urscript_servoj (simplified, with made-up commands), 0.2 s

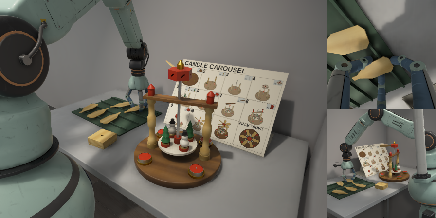R joints -18 50 83 -4 40 92, 533 179 23, 0 0 -100, 32 -95 0, 48, tips 0 -32 146, 27 16 146, -28 17 146. Torso joints 279. Base. Camera -150 -400 399, 77 50 -40, 55 -84 1
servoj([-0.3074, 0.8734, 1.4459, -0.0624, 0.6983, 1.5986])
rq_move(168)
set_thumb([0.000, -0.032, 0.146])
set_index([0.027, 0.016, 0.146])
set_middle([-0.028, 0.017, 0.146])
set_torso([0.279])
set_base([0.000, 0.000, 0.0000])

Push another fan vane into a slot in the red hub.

servoj([-0.3078, 0.8622, 1.4493, -0.0619, 0.7060, 1.5983])
rq_move(195)
set_thumb([0.000, -0.029, 0.145])
set_index([0.025, 0.015, 0.145])
set_middle([-0.025, 0.014, 0.145])
